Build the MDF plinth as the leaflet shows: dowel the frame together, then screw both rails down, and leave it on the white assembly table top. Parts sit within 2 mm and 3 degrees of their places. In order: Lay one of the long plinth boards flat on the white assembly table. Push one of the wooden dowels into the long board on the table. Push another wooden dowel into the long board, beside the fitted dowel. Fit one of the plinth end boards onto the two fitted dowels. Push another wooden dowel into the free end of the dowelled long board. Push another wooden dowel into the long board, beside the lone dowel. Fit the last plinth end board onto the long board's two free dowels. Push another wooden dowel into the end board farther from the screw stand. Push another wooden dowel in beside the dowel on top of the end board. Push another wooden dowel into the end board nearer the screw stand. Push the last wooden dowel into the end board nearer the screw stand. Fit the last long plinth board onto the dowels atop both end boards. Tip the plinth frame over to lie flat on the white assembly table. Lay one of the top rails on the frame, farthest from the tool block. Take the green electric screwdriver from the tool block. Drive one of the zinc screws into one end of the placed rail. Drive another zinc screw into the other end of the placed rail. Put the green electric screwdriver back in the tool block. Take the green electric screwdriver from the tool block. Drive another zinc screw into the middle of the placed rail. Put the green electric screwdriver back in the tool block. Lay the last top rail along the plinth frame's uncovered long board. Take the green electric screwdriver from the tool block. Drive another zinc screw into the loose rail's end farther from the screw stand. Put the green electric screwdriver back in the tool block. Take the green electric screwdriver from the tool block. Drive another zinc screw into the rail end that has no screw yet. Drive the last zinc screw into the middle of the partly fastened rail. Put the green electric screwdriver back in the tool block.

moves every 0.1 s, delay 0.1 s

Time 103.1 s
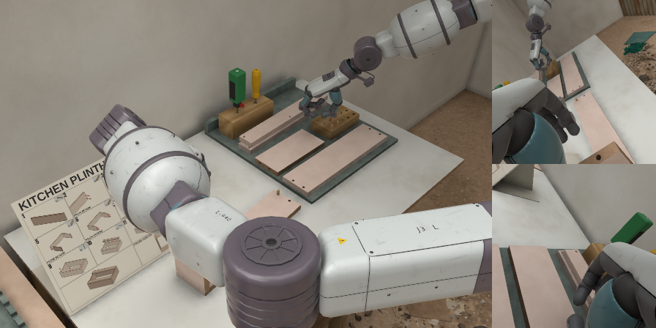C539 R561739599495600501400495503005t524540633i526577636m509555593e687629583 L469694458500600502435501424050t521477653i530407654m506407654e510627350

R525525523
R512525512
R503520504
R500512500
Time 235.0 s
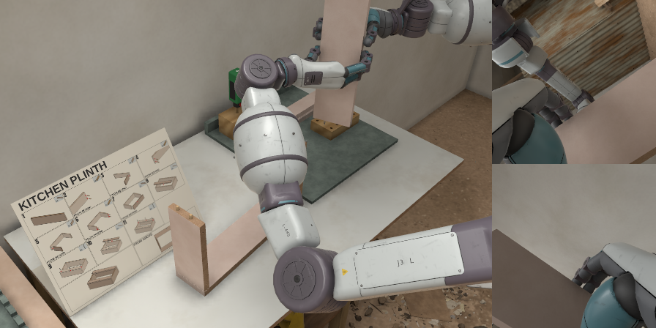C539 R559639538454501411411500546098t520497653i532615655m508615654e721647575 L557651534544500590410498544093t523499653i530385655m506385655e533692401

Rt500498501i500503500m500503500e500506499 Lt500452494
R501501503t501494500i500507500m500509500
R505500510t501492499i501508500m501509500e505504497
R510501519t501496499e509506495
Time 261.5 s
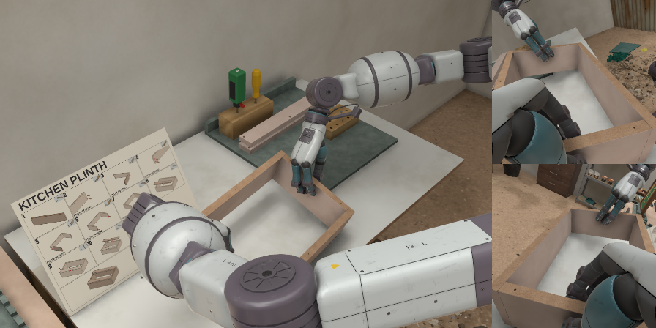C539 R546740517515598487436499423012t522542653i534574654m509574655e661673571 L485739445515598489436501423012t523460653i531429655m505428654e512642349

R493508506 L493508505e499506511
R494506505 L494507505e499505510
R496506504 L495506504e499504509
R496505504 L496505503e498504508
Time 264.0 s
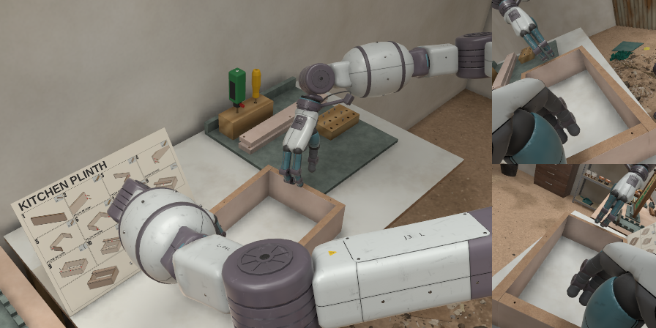C539 R541730522514598487435499424055t522521653i533596654m509596654e657670571 L477729448514599490437501423050t521477653i530407655m506407655e510640353

R496470529502517499500 L475459478501499501500e501482486
R494477539502518499500 L474459477501499501500e501482487
R494483545502518499500 L475460478501499502500e501483489
R495488548502518499500 L475459478e502484490
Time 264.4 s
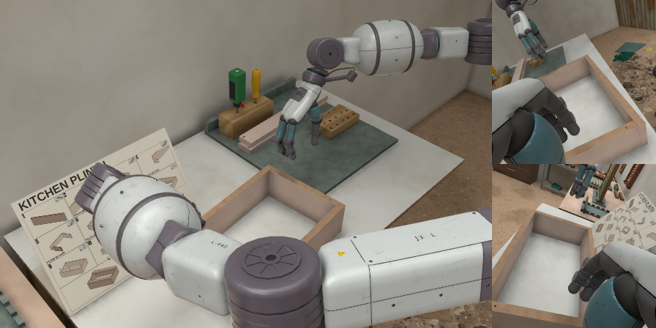C539 R540718536513598486417503444068t521514653i534602654m509602654e663661576 L466712438512599492438501422051t521478653i530407655m506407655e511632347

R495489550503518500500 L475458477501500502500e502484492
R497493550503518500500 L476460476501499502500e502484492
R498495550503518500500 L476459475501499503500e502483492
R499498549503517499500 L477460475501499503500e501485494
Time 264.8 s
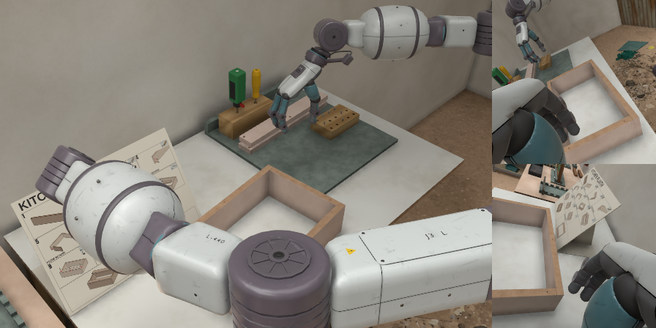C539 R538714558510599486405505468068t521514653i534602654m509602654e668656578 L455693428509599495439501421051t521478653i530407655m506407655e512625342

R500500550504518499500 L477460475501499503500e502485494
R500501550504518500500 L477460476502499503500e502485495
R501505549504518500500 L478463477502499504500e502486495
R501507549504518500500 L480466479502498504500e502488495
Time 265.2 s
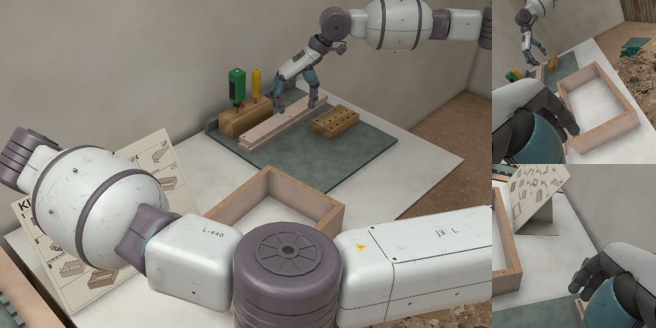C539 R538714580508599488400507495068t521514653i534602654m509602654e672653579 L444676418504600498440501420051t521478653i530407655m506407655e513618339

R501509549504518501500 L485474484502498503500e502491496
R501510549505518501500 L490482489501499503500
R501513549505517500500 L495491495
R500516548504517501500
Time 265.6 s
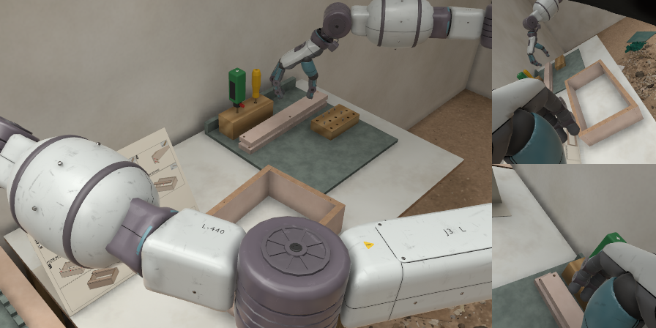C539 R539717602505600491403507523068t521514653i534602654m509602654e674653580 L438666411500600501441500419051t521478653i530407655m506407655e514614337

R500518545504518501500
R501521543504518501500
R501523538504518501500e491505497
R501527533504518501500
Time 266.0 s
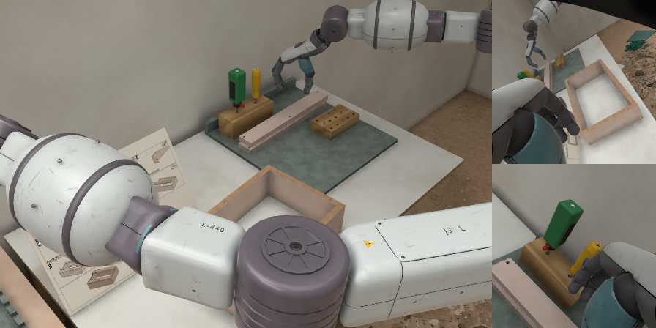C539 R540725622502600494413505548068t521514653i534602654m509602654e671655579 L438666412499600500441500419051t521478653i530407655m506407655e514614337

R499531525505517500500
R500536517504516500500
R499531507503510500500
R500523502
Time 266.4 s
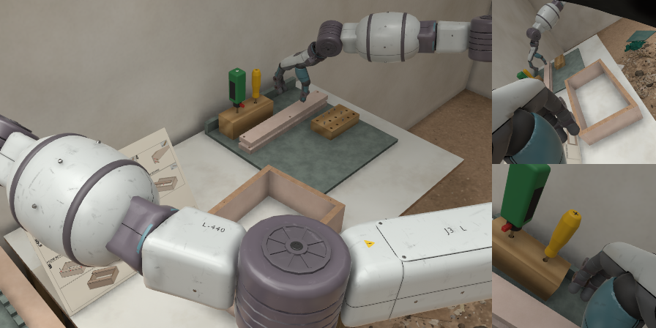C539 R540738632501600498427502568068t521514653i534602654m509602654e665660577 L438666411499600500441500419051t521478653i530407655m506407655e514614337

R500512499
hold
R500501499
hold
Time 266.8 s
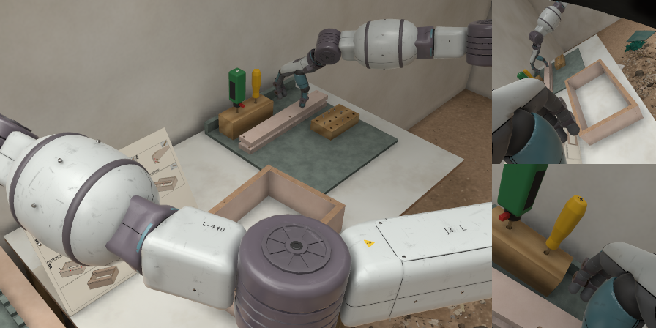C539 R540742632501600500428501569068t521514653i534602654m509602654e664662575 L438666412499600500441500419051t521478653i530407655m506407655e514614337

hold
hold
R500509500500500502500
R500519500501500503500
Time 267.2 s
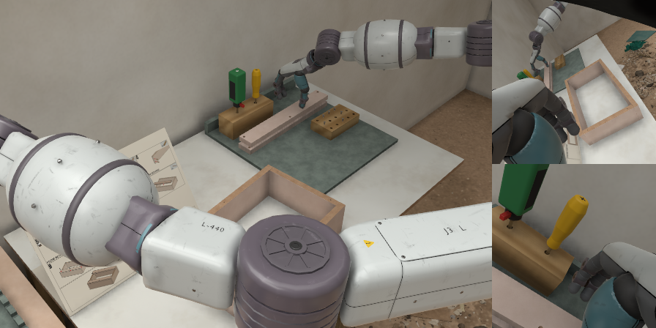C539 R540743632501600500428501569068t521514653i534602654m509602654e664662575 L438666412499600500441500419051t521478653i530407655m506407655e514614337

R500522500501500501500
R499517500500500499500e493504498
R499514500
R499513499 L500501499
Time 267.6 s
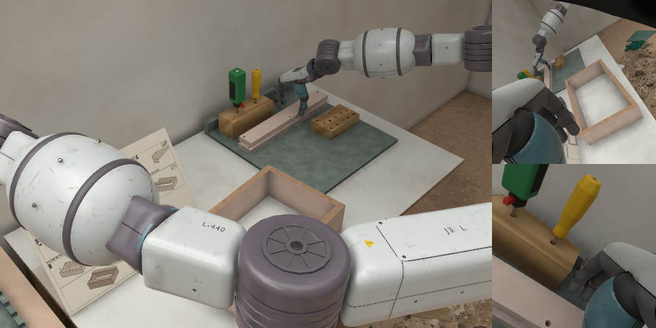C539 R540752632500600500428500569068t521514653i534602654m509602654e663666574 L438666412499600500441500419051t521478653i530407655m506407655e514614337

R500511500
R500509500
R501506500
R500502500
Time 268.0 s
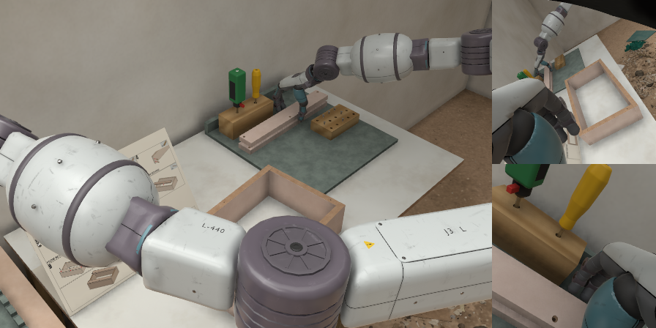C539 R540756632500600500428500569068t521514653i534602654m509602654e661668573 L438666411499600500441500419051t521478653i530407655m506407655e514614337

hold
hold
Rt500503500i500498500m500498500
Rt500507500i500495500m500495500
hold
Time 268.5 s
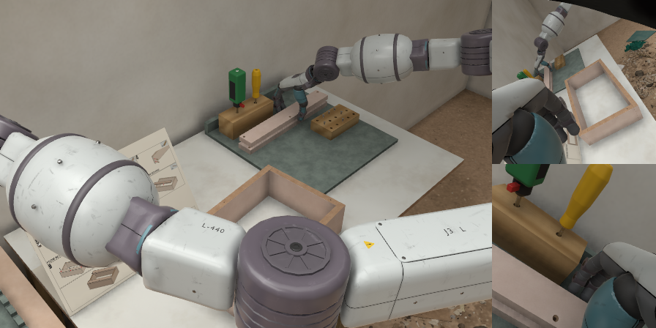C539 R540756632500600500428500569066t521515653i534601654m509601654e661668573 L438666411499600500441500419051t521478653i530407655m506407655e514614337

Ri500495500m500495500
Rt500503500i500495500m500495500
Rt500503500i500495500m500495500
Rt500503500i500495500m500495500
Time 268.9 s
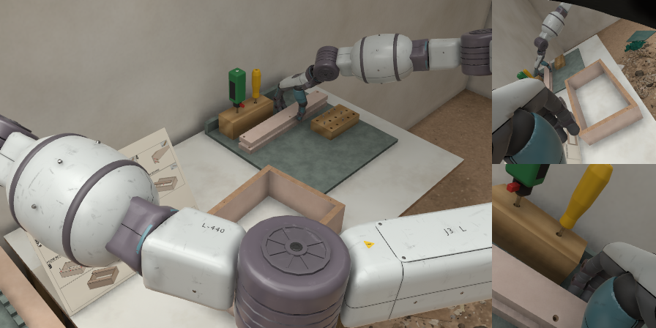C539 R540756632500600500428500569054t521521653i534595654m509595654e661668573 L438666411499600500441500419051t521478653i530407655m506407655e514614337

Rt500498500i500495500m500499500
Rt500507499i500497499m500497499
Rt502524495i499490498m500490497
Rt503540489i498484496m499483494
Rt504542488i498481496m499481494
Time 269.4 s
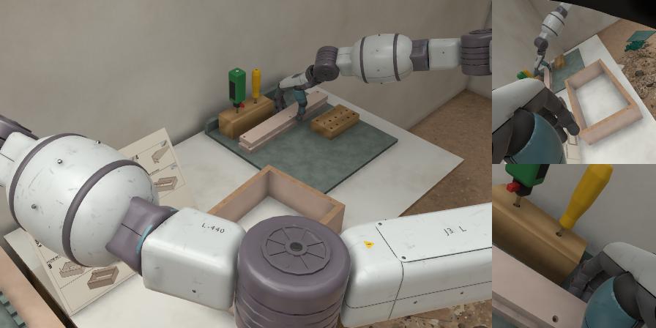C539 R540756632500600500428500569050t521522653i534592654m509592654e661668573 L438666411499600500441500419051t521478653i530407655m506407655e514614337

Rt504542487i498479495m499479493
Ri498478495
hold
hold
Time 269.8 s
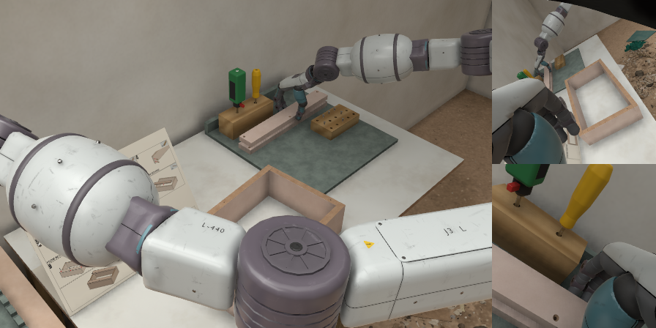C539 R540756632500600500428500569047t521524653i533592654m509592654e661668573 L438666411499600500441500419051t521478653i530407655m506407655e514614337

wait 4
R500499500
hold
hold
R500490500
R500481499
R500474497
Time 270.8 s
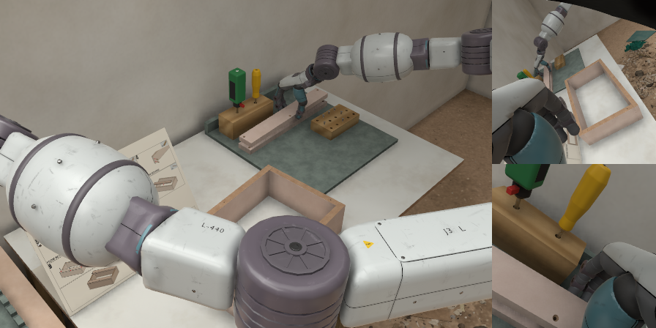C539 R539754632500600500428500569047t521524653i533592654m509592654e661668573 L438666412499600500441500419051t521478653i530407655m506407655e514614337

R501473490
R501475474499499500500e515489507
R501480459e517490506
R501484451e516494504
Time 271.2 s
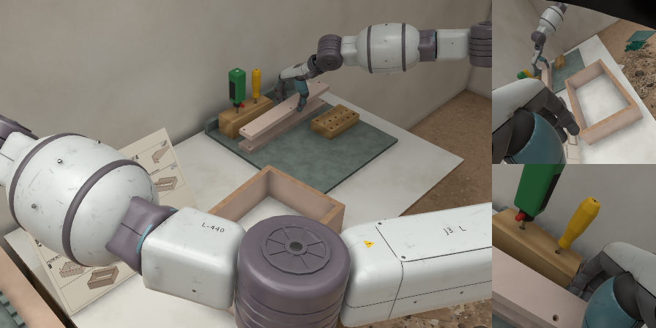C539 R540743624500600500427500568047t521524653i533592654m509592654e667663576 L438666412500600500441500419051t521478653i530407655m506407655e514614337

R501485449e513497503
R501487448499499499500e509498502
R501487449e506499502
R501487449e504499501
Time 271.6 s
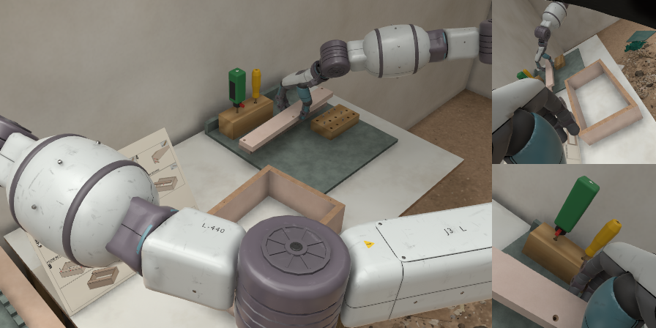C539 R540737602500600500427500568047t521524653i533592654m509592654e673661577 L438666411500600500441500419051t521478653i530407655m506407655e514614337

R501489448499499499500
R501488448
R501489448499499499500
R500491448e492503498
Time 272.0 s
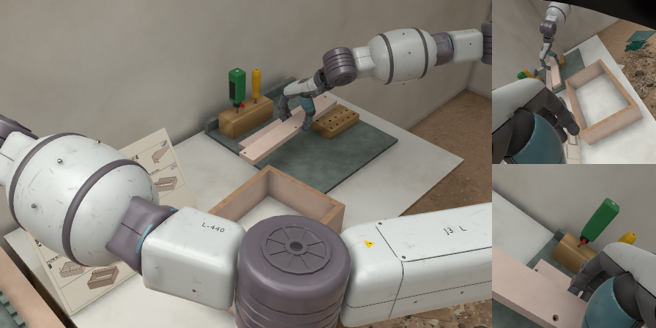C539 R540732580500600500426500567047t521524653i533592654m509592654e674662577 L438666411499600500441500419051t521478653i530407655m506407655e514614337

R498492448499499499500e488503498
R496494447500498499500e485506496
R497496447e484509494
R497495448e482510493
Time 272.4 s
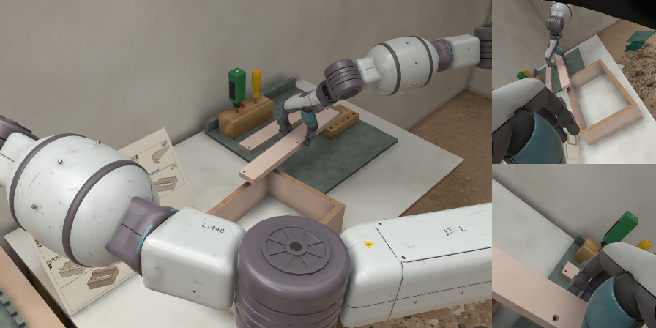C539 R539729557501600500425501566047t521524653i533592654m509592654e670664576 L438666411500600500441500419051t521478653i530407655m506407655e514614337

R497496448499500500500e480510493
R497497447e478511492
R497495448500499500500e477511490
R498495448500499500500e475511488
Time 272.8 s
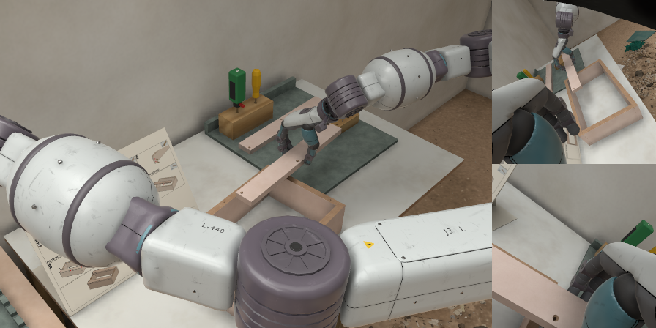C539 R537727534501600500425500566047t521524653i533592654m509592654e661669573 L438666411499600500441500419051t521478653i530407655m506407655e514614337

R499497447e473512487
R498497447e471513485
R498496447500499500500e470513483
R498497448e470513481
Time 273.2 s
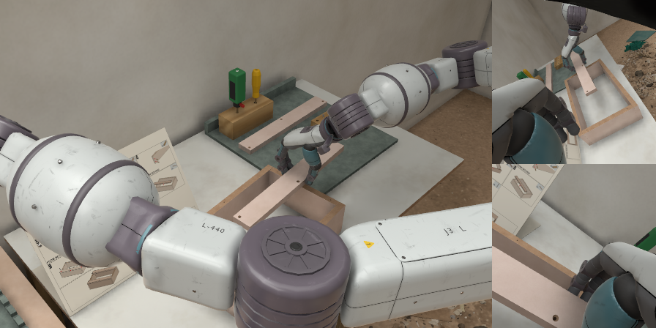C539 R536726511500600500424500565047t521524653i533592654m509592654e649674567 L438666411499600500441500419051t521478653i530407655m506407655e514614337

R498499448499498500500e470514480
R498500448e469514477
R499502448e469514474
R499506451e471514473
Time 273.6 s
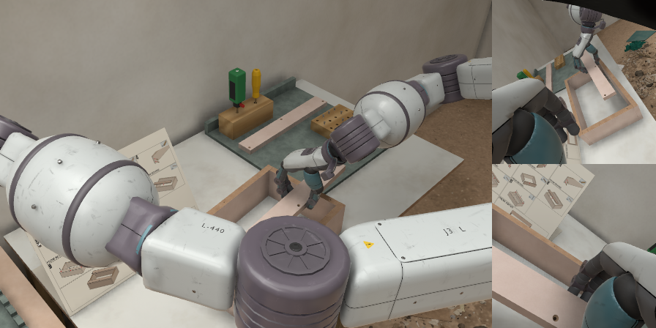C539 R535726489500600500423500564047t521524653i533592654m509592654e635680558 L438666411499600500441500419051t521478653i530407655m506407655e514614337

R498511459e477515475
R499515475e489513484
R499514491e498508493
R500509499
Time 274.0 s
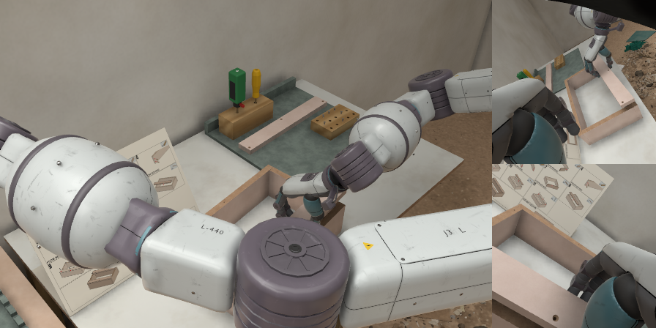C539 R534731474500600500423500564047t521524653i533592654m509592654e626686548 L438666411500600500441500419051t521478653i530407655m506407655e514614337

R502504501
hold
R500499500
R500500499t504539489i498480496m499481495
